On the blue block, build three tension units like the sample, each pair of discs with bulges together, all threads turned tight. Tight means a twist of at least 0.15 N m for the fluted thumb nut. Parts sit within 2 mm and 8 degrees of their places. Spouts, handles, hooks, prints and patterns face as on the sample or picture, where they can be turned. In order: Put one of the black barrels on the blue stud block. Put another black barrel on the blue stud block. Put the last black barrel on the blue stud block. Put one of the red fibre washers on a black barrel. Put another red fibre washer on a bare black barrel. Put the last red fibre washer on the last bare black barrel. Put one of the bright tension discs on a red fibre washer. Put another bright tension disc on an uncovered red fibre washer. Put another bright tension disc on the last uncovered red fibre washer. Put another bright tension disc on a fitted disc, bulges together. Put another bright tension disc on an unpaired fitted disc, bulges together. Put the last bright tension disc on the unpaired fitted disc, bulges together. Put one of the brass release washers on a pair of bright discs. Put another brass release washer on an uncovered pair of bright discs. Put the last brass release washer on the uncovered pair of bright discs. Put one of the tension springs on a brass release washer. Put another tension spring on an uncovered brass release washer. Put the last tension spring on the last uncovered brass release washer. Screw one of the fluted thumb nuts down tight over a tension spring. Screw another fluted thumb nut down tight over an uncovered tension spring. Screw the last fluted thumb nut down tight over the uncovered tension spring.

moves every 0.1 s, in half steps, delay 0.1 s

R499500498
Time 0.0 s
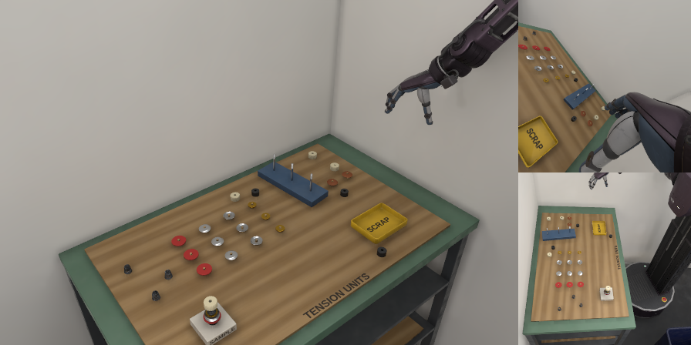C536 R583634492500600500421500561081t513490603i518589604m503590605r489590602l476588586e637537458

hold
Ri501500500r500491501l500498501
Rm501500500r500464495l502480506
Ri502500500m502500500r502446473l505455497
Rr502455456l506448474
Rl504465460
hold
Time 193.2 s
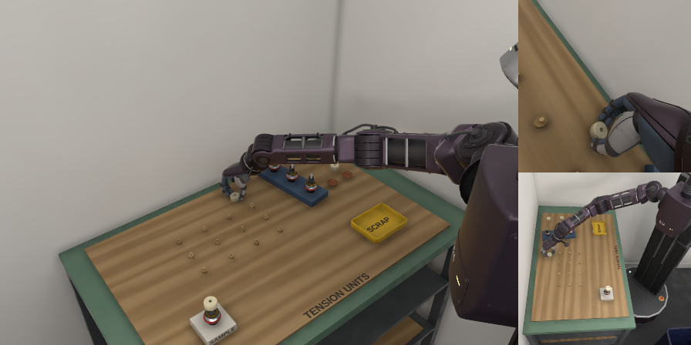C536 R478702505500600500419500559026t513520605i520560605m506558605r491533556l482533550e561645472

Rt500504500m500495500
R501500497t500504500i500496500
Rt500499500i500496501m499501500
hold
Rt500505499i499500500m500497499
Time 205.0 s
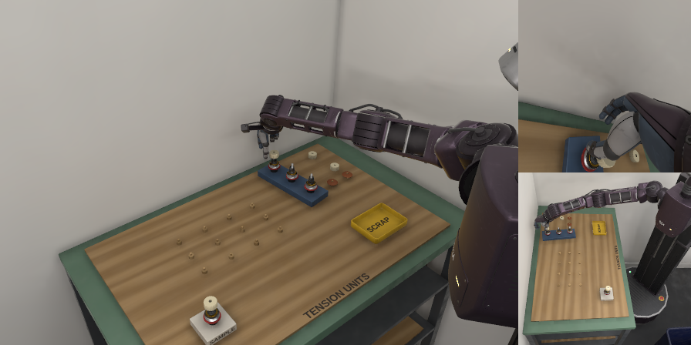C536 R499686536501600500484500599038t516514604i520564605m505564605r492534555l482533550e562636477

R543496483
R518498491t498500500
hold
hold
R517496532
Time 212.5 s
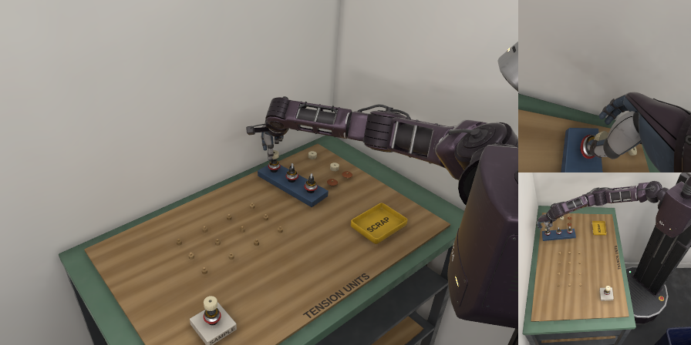C536 R504686533500600501483499599037t515514605i520564605m505564605r492534555l482533550e571638480

R507498550
R485500518
R486498485
R497496469
R494498464t503497500
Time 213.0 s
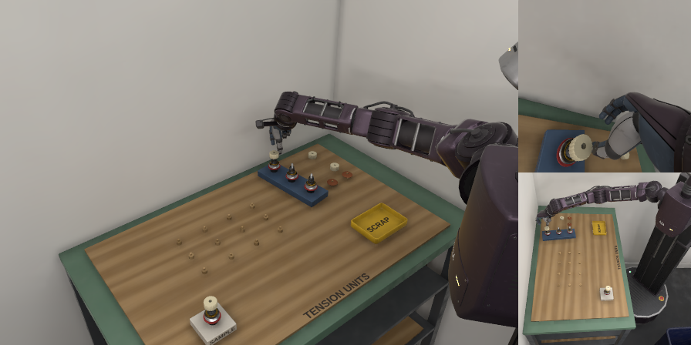C536 R508685541500600500483500599035t510517604i520564605m505564605r492534555l482533550e570636481

R485498467t503495500
R472498477t504495500
R463498490t506496500
R466498507t508500501
R473500517t507504500
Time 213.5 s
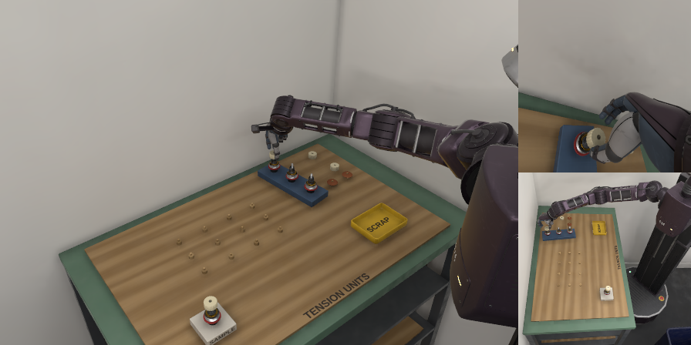C536 R504685535500600500483500599043t509509604i520564605m505564605r492534555l482533550e569638480

R479500508t504505500
R486498490t501504500
R523498469t498502500e550506521
R562498467t496501500
R571498508
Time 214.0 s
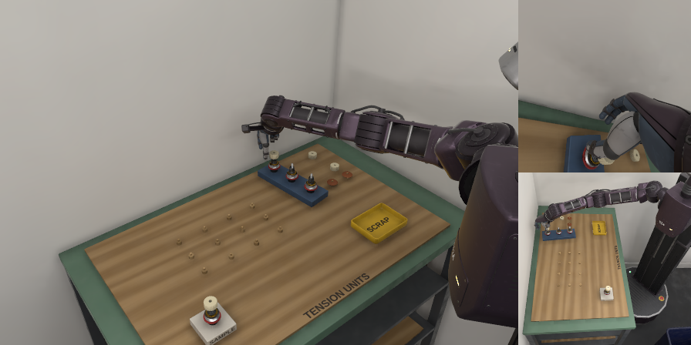C536 R500685535500600500483500599038t516514604i520564605m505564605r492534555l482533550e565637478

R547496553
R510500550
R483500518
R484498486
R497496469
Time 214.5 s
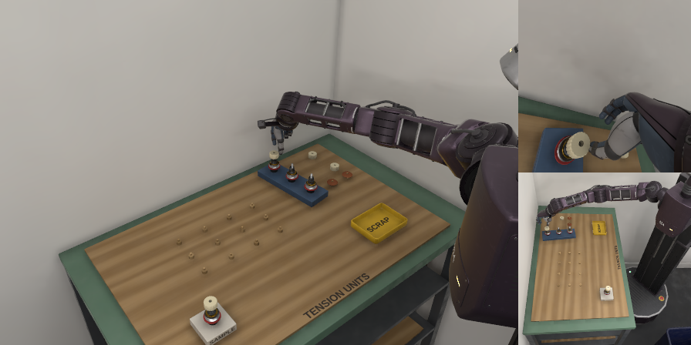C536 R509686541500600500483500599037t512514604i520564605m505564605r492534555l482533550e570636481

R497496464
R485498467t504497501
R472500477t505497501
R463498490t507497501
R466498507
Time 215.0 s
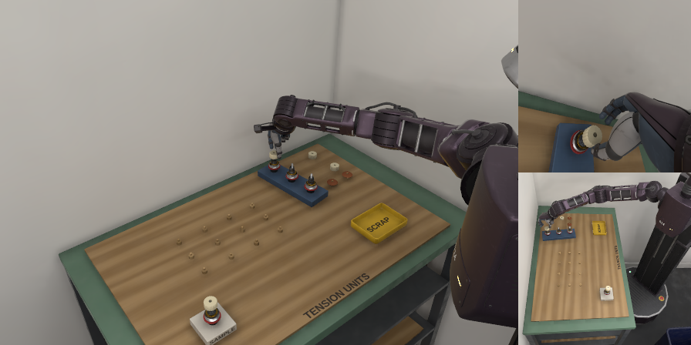C536 R506685535500600500483500599039t508512605i520564605m505564605r492534555l482533550e571637481

R474500518t507504500
R479500508
R488498488t501504499
R522498475t497502500
R556498473
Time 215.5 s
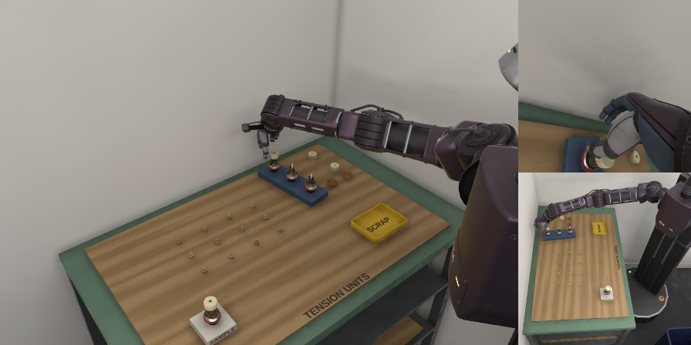C536 R499686536500600500483500599038t516513605i520564605m505564605r492534555l482533550e562636477

R554496481t497500500
Rt498500500
hold
hold
hold
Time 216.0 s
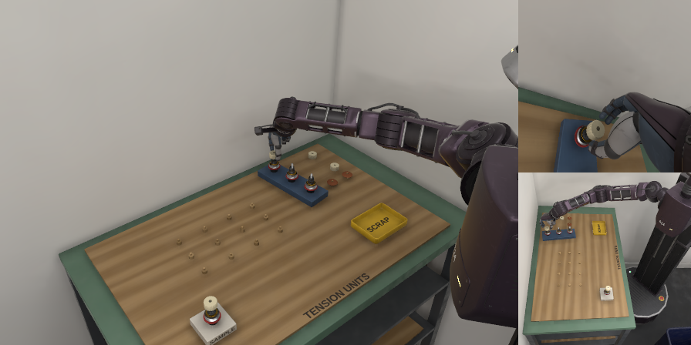C536 R507685533500600500483500599037t513514605i520564605m505564605r492534555l482533550e574638481

R516498530
R526498557
R511498548
R489498516
R485498483
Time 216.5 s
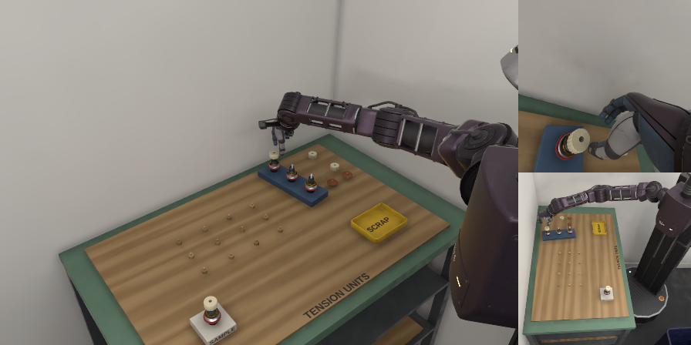C536 R510685541500600500484500599038t513513605i520564605m505564605r492534555l482533550e572637481

R496498470
R495498465
R485498467t504496500
R472498477t505496500
R463498490t507496500
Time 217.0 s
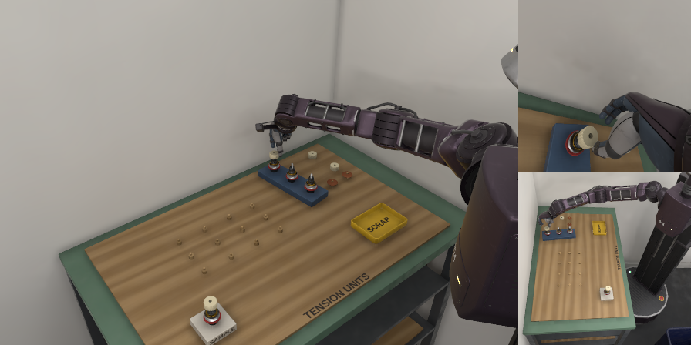C536 R508685537500600500484500599036t508516604i520564605m505564605r492534555l482533550e572638481

R466498507t508500500
R473500517t508504500
R478500506t504507500
R485498488t501505500
R523498469t497502500e549504519
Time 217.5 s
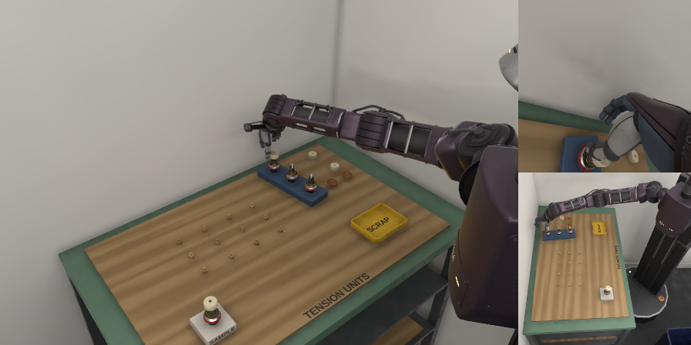C536 R500686537500600500483500599040t516512604i520564605m505564605r492534555l482533550e562637477

R563498468
R571498508t497500500
R546498552
R507498550
R482500516
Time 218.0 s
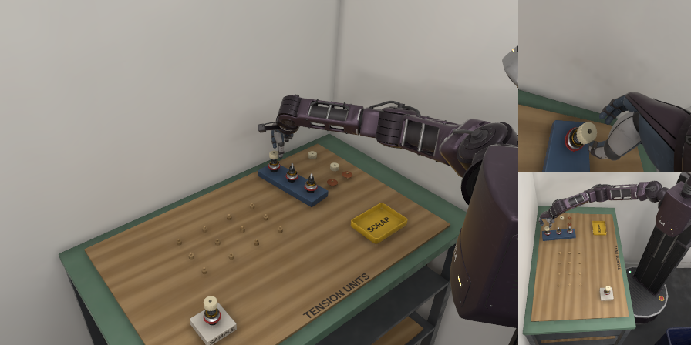C536 R510685538500600500484499599037t513514604i520564605m505564605r492534555l482533550e574636482

R484498486
R498498471
R495498465
R485498467t504496501
R472498477t505495501
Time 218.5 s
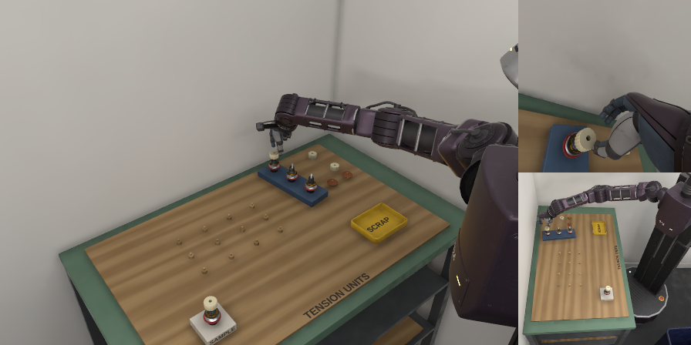C536 R508686538500600500483500599035t510517604i520564605m505564605r492534555l482533550e572637481

R465498489
R466500507t509500500
R474500518t507504500
R479500508t504505500
R485498488t501504500
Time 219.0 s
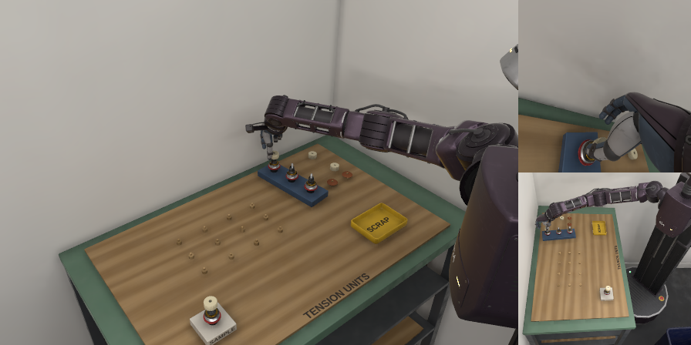C536 R501686537500600500483500599040t516511605i520564605m505564605r492534555l482533550e562636477

R522498475t497502500
R555498471t496501500
R554496481
hold
R504498495
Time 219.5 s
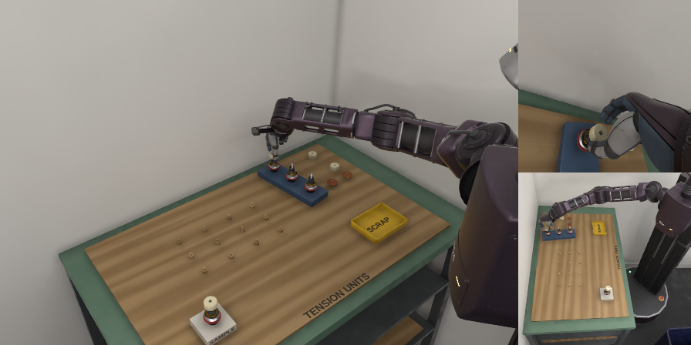C536 R507686533500600501483499599038t513514605i520564605m505564605r492534555l482533550e573638481

hold
hold
R517498508
R525498518
R514498522
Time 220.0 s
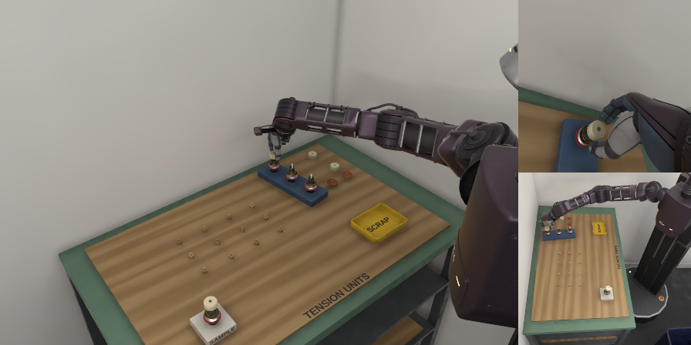C536 R508686533500600500483500599037t513514605i520564605m505564605r492534555l482533550e574638481

R492498517
R481498500
R482498485
R477498481
R472498489t504502500
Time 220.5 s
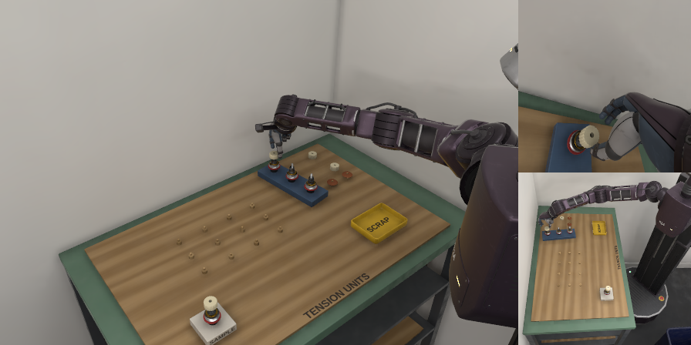C536 R508686536500600500483500599039t509513605i520564605m505564605r492534555l482533550e572638481

R469498500t506502500
R471500506t507505500
R476500499
R488500484t503508499
R514498477t499502500
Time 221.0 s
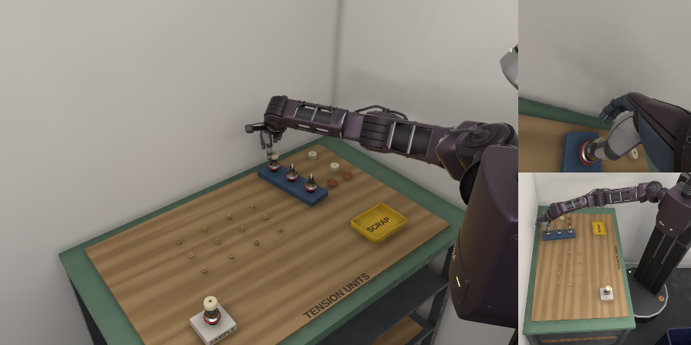C536 R501686536500600500483500599038t514513605i520564605m505564605r492534555l482533550e564637478

R540496480t498499500
R535496488
R516498495
hold
hold
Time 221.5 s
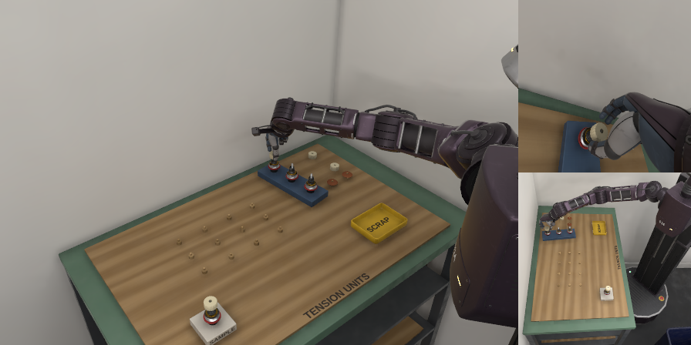C536 R506686532500600500483499599037t513514604i520564605m505564605r492534555l482533550e572639480

hold
R501498497500484500500t500504499i500499500m500498499
R501498497500470500500t500511499i499495500m500495499r500500499l501500499e523488511
R502496499500462500500t500505500i500498500m500497500r500499500l501500500
R501496497500462500500t500511498i499494499m500494499r500500498l501500499
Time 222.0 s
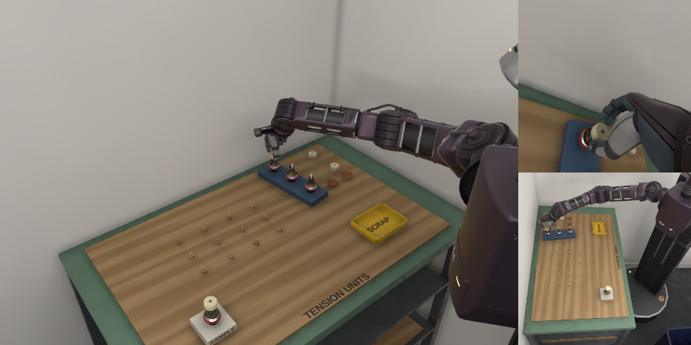C536 R505686532500600500474500596033t513518604i520563605m505563605r492534555l482533550e574638481

R501498497501460502500t499496500i500502500m501502500r500500501l500500501
R502498499501460502500
R502496499500460500500t498494501m500504501
R502498496500462500500t499497501
R502498496500462500500t500499500
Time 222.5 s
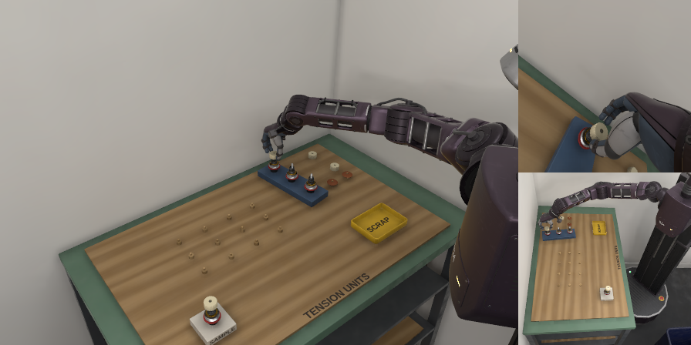C536 R505686532500600500443500582034t513516604i520563605m506562605r492534555l482533550e580635484

R502498496500462500500t500501500
R501498497500462500500
R501498497500462500500
R501498497500462500500
R500500496500460500500
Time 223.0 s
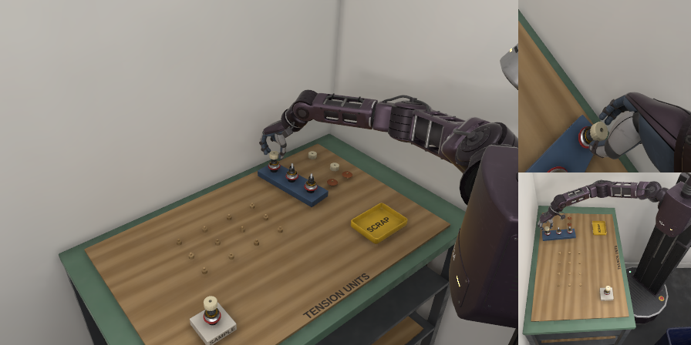C536 R506686532500600500419500559035t512516605i520563605m505563605r492534555l482533550e582634484

R500498496500460500500
R501498497500462500500
R503498498500462500500
R502498496500464500500t500506500i500496500m500495500
R500498496502476499500
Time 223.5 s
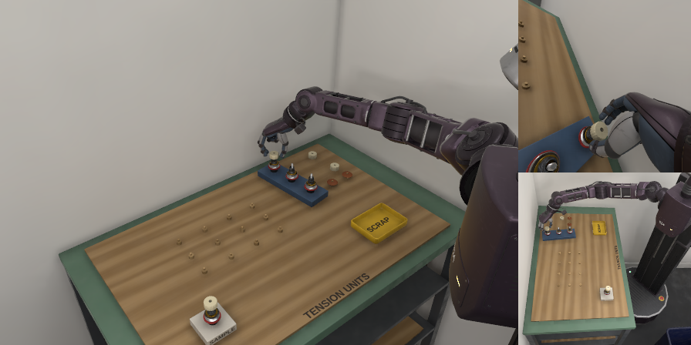C536 R506686532500600500404500528035t512516605i520563605m505563605r492534555l482533550e578635483

R500496496i500496500m500495500
R502498496t500505500i500496500m500495500
Rt500500499i500496500m500495500
Ri500496500m500495500
Rt500499500i500496501m500500499
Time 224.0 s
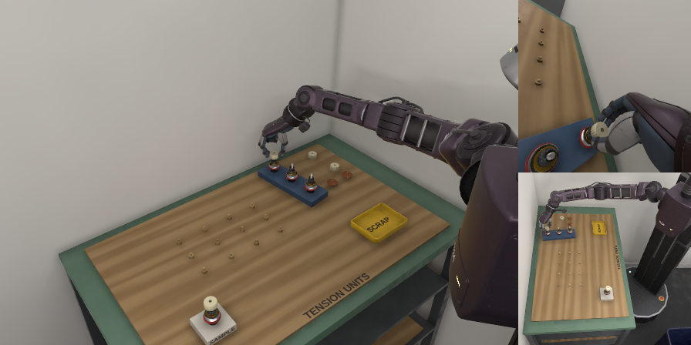C536 R506686532500600500402500518022t512521605i520556605m505556606r492534555l482533550e576635483

R501500497i500496500
Ri500499500m500498499
Rt501514497i499494498m500491498r500500499l500500499
Rt502523493i499490496m500487496r500500497l500500498
Rt502519494m500489496l501500498
R503498498500520500500t503524491i498488496m500487495l501500498
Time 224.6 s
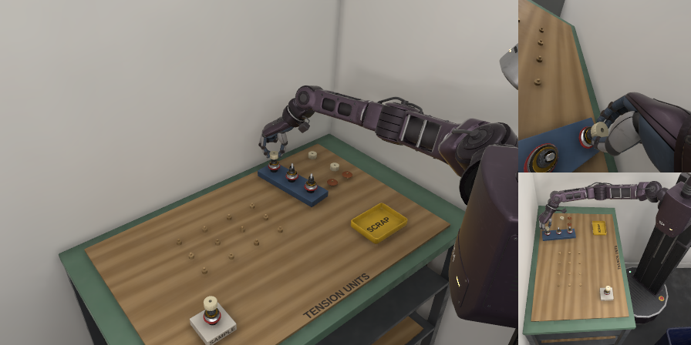C536 R506686532500600500402500518018t512523604i520553605m505554605r492534554l482533549e575635483

R503498498500554500500t503526490i498488496m499486494r500500498l501500498
R502498496500580500500t503526489r500500498l500500498
R502498496501592502500t503529487i497485494m499484492r500500498l500500498
R501498497499594503500t504533483i496482492m500481490r500500498l500500498
R501498497499584503500r500500498
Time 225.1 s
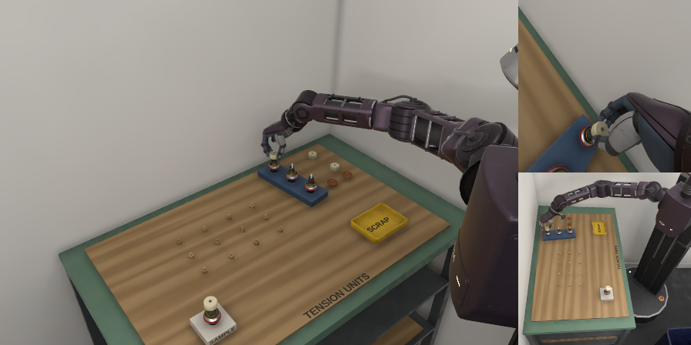C536 R506686532500600501426500567017t513524604i521553605m505554605r492534551l482533546e582635484

R501496497500572500500r500500498l500500498
R502496499500564500500r499501498
R502496499500562500500
R503496498500560500500
R503496498500560500500
